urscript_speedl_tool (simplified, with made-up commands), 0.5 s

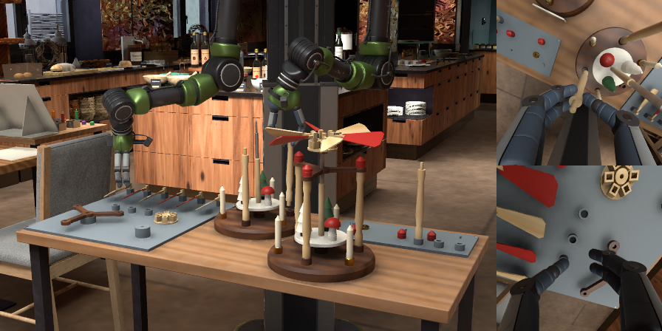R -364 441 1886, 0 100 -7, 4 -7 -100, 29, tips 0 -24 146, 12 22 147, -12 22 146. L 108 309 1778, 12 99 -2, -98 12 15, 6, tips 0 12 144, 12 -11 146, -12 -12 146. Base. Camera 539, 0 21 98, 100 1 0

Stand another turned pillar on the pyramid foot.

right: speedl(in_tool([0.000, 0.000, 0.000, 0.00, 0.00, 0.00]), a=5)
right: rq_move(196)
right: set_thumb([0.000, 0.000, 0.000])
right: set_index([0.000, 0.000, 0.000])
right: set_middle([0.000, 0.000, 0.000])
left: speedl(in_tool([-0.001, -0.001, 0.023, 0.00, 0.00, 0.00]), a=5)
left: rq_move(255)
left: set_thumb([0.000, 0.000, 0.000])
left: set_index([0.000, 0.000, 0.000])
left: set_middle([0.000, 0.000, 0.000])
set_base([0.000, 0.000, 0.000])
